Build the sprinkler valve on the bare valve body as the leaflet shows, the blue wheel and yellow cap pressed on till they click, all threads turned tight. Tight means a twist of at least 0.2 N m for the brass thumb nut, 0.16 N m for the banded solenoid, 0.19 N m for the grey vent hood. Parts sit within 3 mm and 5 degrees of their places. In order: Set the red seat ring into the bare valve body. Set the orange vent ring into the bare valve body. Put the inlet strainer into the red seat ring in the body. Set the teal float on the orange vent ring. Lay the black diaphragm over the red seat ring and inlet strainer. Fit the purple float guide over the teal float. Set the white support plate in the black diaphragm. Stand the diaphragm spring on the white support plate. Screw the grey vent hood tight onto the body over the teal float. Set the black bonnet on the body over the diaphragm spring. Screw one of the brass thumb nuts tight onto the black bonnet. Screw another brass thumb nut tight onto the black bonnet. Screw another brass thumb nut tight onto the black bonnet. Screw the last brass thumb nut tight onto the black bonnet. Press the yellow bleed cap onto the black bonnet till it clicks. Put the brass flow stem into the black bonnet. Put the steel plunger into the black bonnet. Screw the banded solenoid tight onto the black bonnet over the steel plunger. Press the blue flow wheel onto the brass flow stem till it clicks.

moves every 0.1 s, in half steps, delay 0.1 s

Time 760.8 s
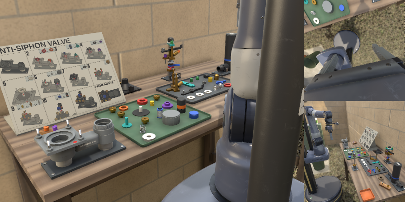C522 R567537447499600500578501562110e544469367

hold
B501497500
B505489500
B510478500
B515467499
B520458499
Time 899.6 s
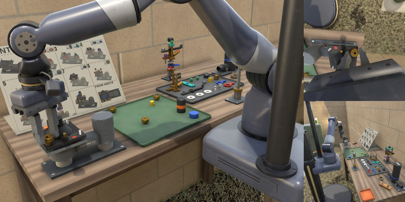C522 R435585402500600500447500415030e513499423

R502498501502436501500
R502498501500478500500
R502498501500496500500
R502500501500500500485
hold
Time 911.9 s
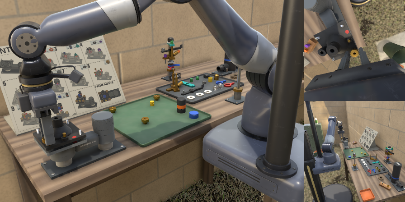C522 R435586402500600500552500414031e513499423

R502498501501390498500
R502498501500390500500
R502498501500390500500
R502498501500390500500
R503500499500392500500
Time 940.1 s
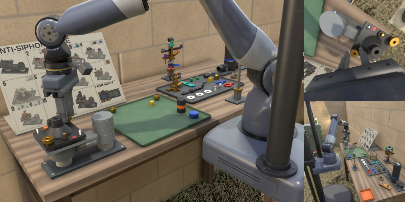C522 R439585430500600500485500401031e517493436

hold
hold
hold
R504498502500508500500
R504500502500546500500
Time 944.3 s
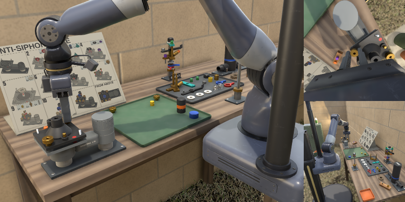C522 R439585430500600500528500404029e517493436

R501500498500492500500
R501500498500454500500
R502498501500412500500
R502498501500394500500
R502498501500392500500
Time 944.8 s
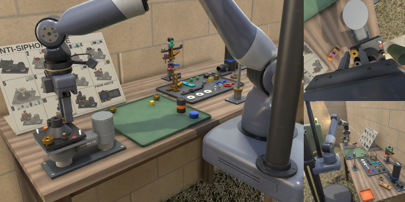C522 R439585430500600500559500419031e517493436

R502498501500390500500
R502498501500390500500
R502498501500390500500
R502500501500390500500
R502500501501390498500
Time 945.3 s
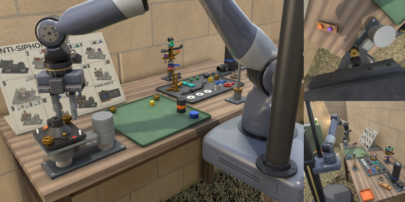C522 R439585430500600500600500500031e517493436

R502498501501390498500
R502498501500392500500
R502498501500390500500
R503498499500390500500
R503498499500390500500
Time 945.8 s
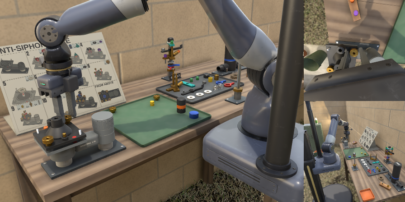C522 R439585430500600500541500591031e517493436

R502498501500390500500
R502498501500390500500
R502498501500392500500
R502498501500392500500
R502500501502388501500
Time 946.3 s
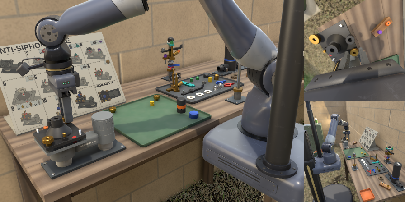C522 R439585430500600500451500587031e517493436

R502500501502390501500
R502498501501390498500
R504498502501392498500
R502498501500392500500
R503498499500390500500
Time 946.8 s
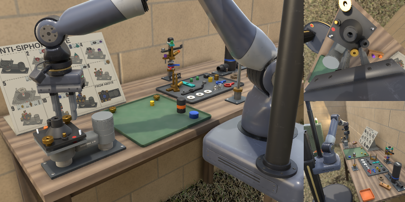C522 R439585430500600500400500501031e517493436

R502498501500390500500
R502498501500390500500
R502498501500390500500
R503498499500398500500
R502500501500438500500
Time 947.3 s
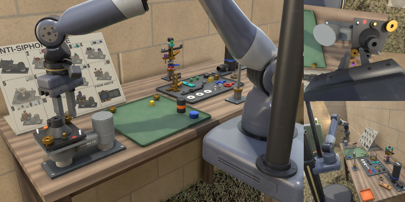C522 R439585430500600500459500409031e517493436

R502500501500480500500
hold
R502498501500500500484
hold
hold
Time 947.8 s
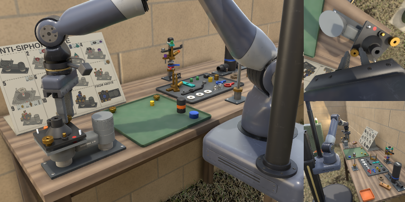C522 R439586430500600500485500401031e517493436

hold
R504498502500508500500
R504498502500546500500
R504498502500588500500
R504498502499606502500
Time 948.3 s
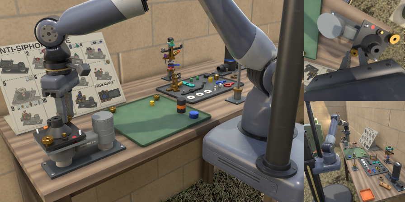C522 R439586430500600500471500404024e517493436

R504498502501612503500
R504498502500612500500
R504498502500612500500
R504498502500610500500
R504498502500612500500
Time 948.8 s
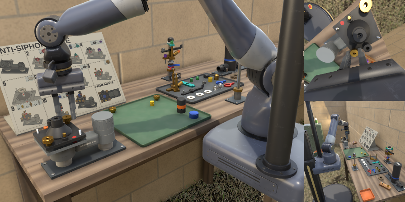C522 R439586430500600500403500475024e517493436

R504498502499612502500
R504498502499610502500
R504498502500612500500
R504498502500610500500
R504498502500612500500
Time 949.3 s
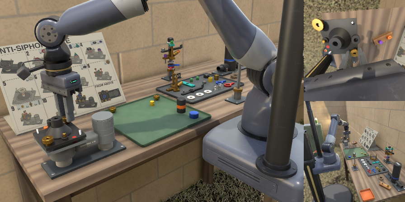C522 R439586430500600500430500571024e517493436

R504498502500612500500
R504498502500612500500
R504498502500612500500
R504498502500610500500
R504498502500610500500
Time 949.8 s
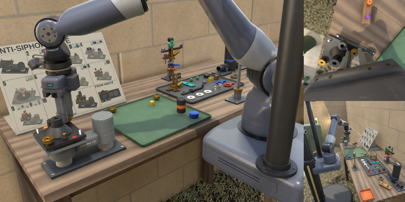C522 R439586430500600500527500596024e517493436

R504498502499612502500
R504498502501612503500
R504498502500610500500
R504498502500610500500
R504498502499610502500
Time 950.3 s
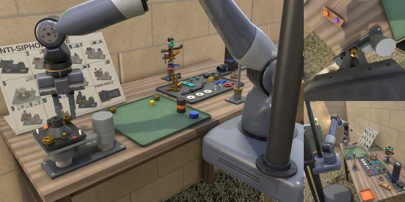C522 R439586430500600500597500525024e517493436

R504498502499612502500
R504498502500610500500
R504498502500610500500
R504498502502612501500
R504498502502604501500
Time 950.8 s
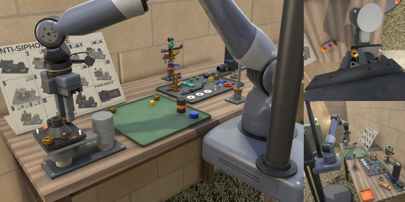C522 R439586430500600500571499430024e517493436

R504498502502564501500
R504498502502524501500
hold
hold
R504498502500500500510
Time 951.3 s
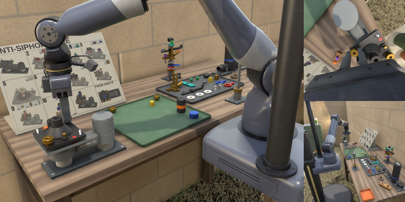C522 R439586430500600500528500404024e517493436

R504498502500500500507
hold
hold
R501498498502492501500
R500498500502454501500
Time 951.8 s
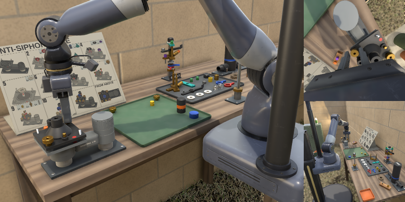C522 R439586430500600500528500404031e517493436

R502500501500412500500
R502500501500394500500
R502498501500390500500
R503498499501392498500
R502498501501390498500
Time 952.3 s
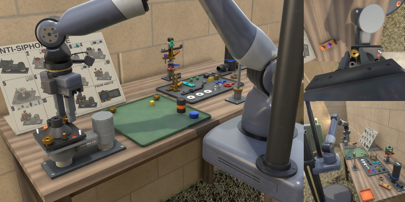C522 R439586430500600500581500441031e517493436

R502498501500390500500
R502498501500390500500
R503498499500390500500
R503498499501390498500
R502498501501390498500
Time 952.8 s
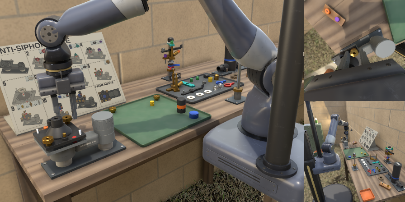C522 R439586430500600500587500550031e517493436

R502500501500390500500
R502498501500392500500
R502498501500390500500
R502498501501388498500
R504500502501390498500
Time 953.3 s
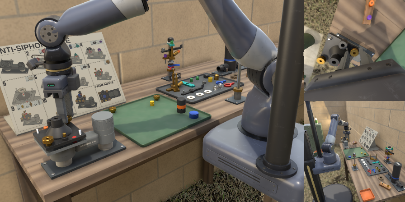C522 R439586430500600500500500600031e517493436

R502498501500392500500
R502498501500392500500
R502498501500390500500
R502500501500388500500
R502498501500390500500
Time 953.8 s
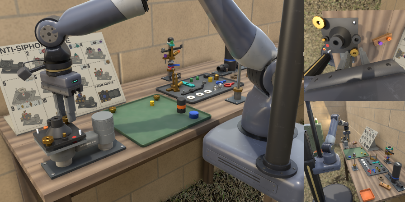C522 R439586430500600500414500551031e517493436

R503498499501392498500
R503498499500392500500
R502498501500390500500
R502498501500390500500
R502500501500392500500
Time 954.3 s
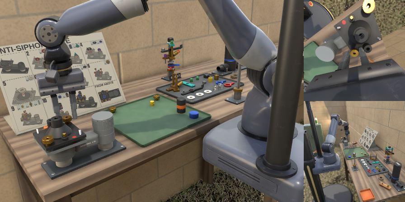C522 R439586430500600500408500460031e517493436

R502498501500392500500
R502498501500398500500
R502498501500436500500
hold
hold
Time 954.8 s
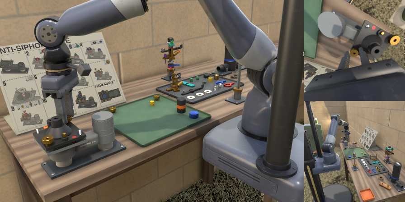C522 R439586430500600500484500401031e517493436

R502498501500500500484
hold
hold
hold
R502498501499508502500
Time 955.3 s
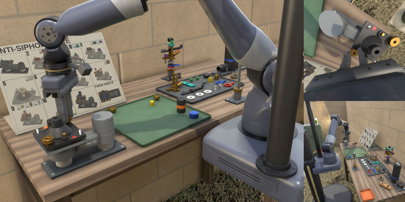C522 R439586430501600500485500401023e517493436

R502498501499546502500
R502498501500588500500
R502498501500608500500
R502498501500608500500
R502498501500610500500
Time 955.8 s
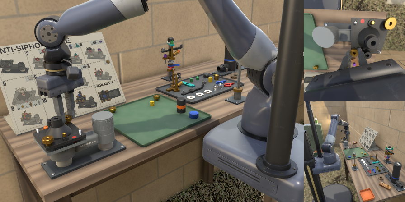C522 R439586430500600500436500423023e517493436

R502498501502610501500
R502498501502608501500
R502498501499608502500
R502498501499610502500
R502498501499608502500
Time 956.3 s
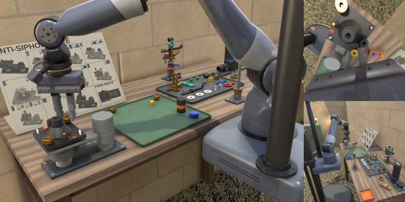C522 R439586430500600500402500518023e517493436

R502498501499608502500
R502498501502610501500
R502498501502612501500
R502498501499610502500
R502498501499608502500
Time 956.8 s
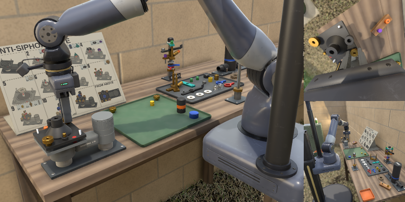C522 R439586430501600500466500594023e517493436

R502498501500610500500
R502498501500610500500
R502498501499610502500
R502498501499610502500
R502498501499610502500
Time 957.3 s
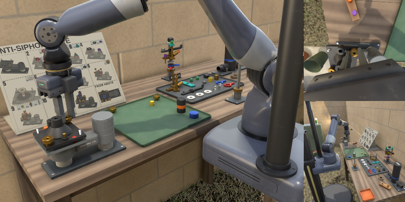C522 R439586430500600500564500577023e517493436

R502498501499610502500
R502498501499608502500
R502498501499610502500
R502498501501610503500
R502498501502610501500
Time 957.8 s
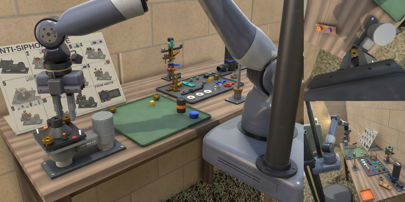C522 R439586430500600499599499484023e517493436

R502498501499610502500
R502498501499612502500
R502498501502604501500
R502498501500564500500
hold
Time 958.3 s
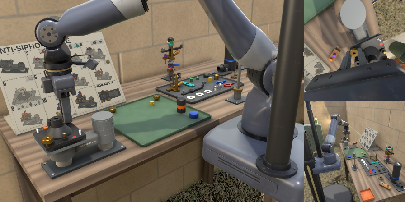C522 R439586430500600500538500407023e517493436

hold
hold
R502498501500500500510
R502498501500500500507
hold
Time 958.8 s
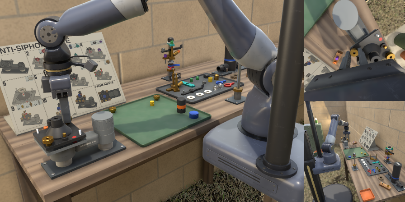C522 R439586430500600500528500404029e517493436

hold
R503500499500476500500
R503500499500436500500
R502498501500410500500
R502498501500400500500
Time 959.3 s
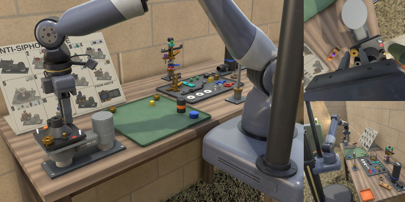C522 R439586430500600500556500417030e517493436

R502498501500398500500
R502498501500398500500
R502498501500400500500
R502498501500398500500
R502498501500400500500
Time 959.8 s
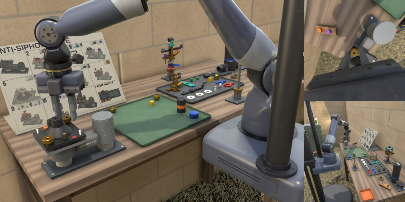C522 R439586430500600500600500499030e517493436

R503498499500400500500
R504500500500400500500
R504500502500398500500
R502498501501398498500
R502498501501400498500
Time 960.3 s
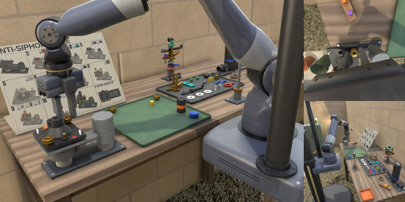C522 R439586430500600500558500581030e517493436

R502498501500398500500
R502498501500398500500
R502498501500400500500
R502500501500400500500
R502498501500422500500
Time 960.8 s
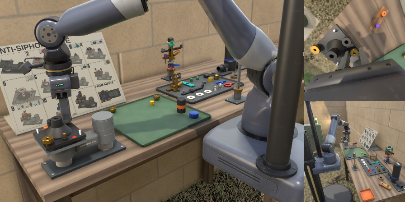C522 R439586430500600500466500594030e517493436

R503498499500462500500
hold
hold
R502498501500500500484
hold
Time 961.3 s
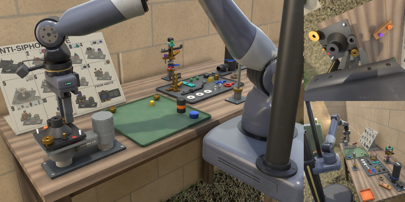C522 R439586430500600500443500582029e517493436

hold
hold
R502498501500522500500
R502498501500560500500
R502498501500586500500
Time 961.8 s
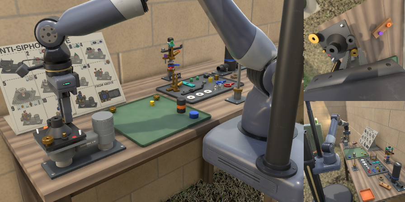C522 R439586430500600500454500589024e517493436

R502498501499594502500
R502498501501596503500
R502498501500596500500
R503498499500594500500
R503498499500596500500
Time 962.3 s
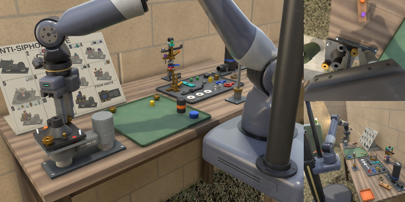C522 R439586430500600500531500595024e517493436

R503498499499596502500
R502498501499594502500
R502498501500592500500
R503498499499596502500
R503498499499596502500
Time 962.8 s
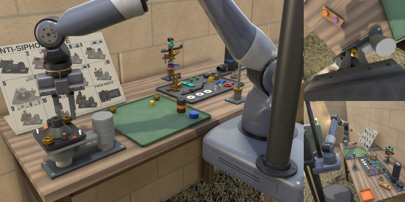C522 R439586430500600500594500535024e517493436

R502498501500596500500
R502498501500576500500
R502498501500538500500
hold
hold
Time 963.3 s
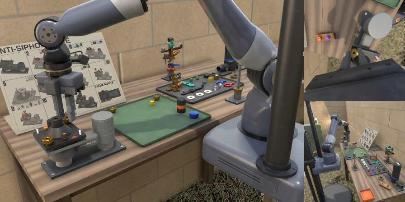C522 R439586430500600500595500467023e517493436

R502498501499538502500
R502498501499572502500
R504498502500582500500
R504498502500584500500
R502500501500584500500
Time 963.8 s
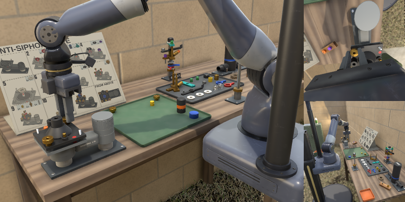C522 R439586430500600500573500432024e517493436

R502500501500578500500
R502500501500550500500
hold
hold
hold
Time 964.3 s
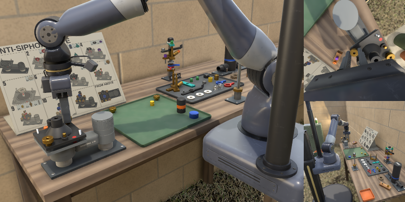C522 R439586430500600500529500404024e517493436

R502498501502500501510
R502498501502500501507
hold
hold
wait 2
R504476506500496500500
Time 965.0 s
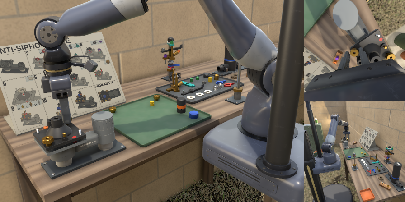C522 R439586430500600500529500404031e517493436

R509456519500484500500
R518466551498458499500
R526492580498434499500
R530514595500420500500
R531526597500416500507
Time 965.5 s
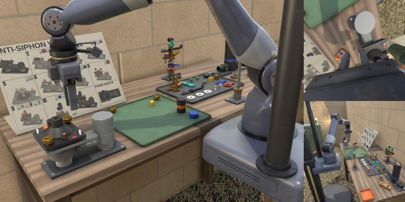C522 R442580440500600500555499417031e521490440

R531534597500416500500
R531538597500416500500
R531538597501416498500
R531536597503416499500
R532536595502416501500
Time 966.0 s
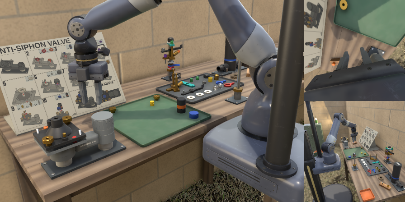C522 R450589465500600499597500474038e523489452

R532536595500416500500
R529534588500422500500
R526530580500432500500
R521522559501448498500
R514514538503464499500
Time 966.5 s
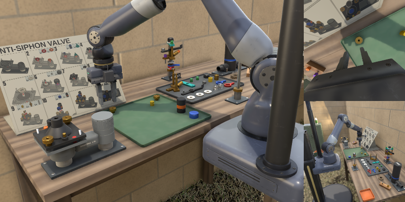C522 R458600492500600499585500552038e523492465

R508506518502482501500
hold
hold
hold
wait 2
R503498499
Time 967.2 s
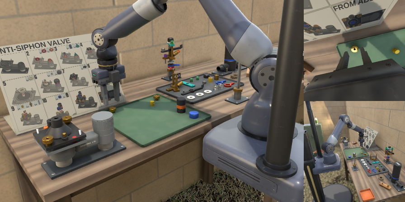C522 R460602497500600500575500566038e523494467

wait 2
R504514502
R504530502
R504534502
R503528499
R503516499
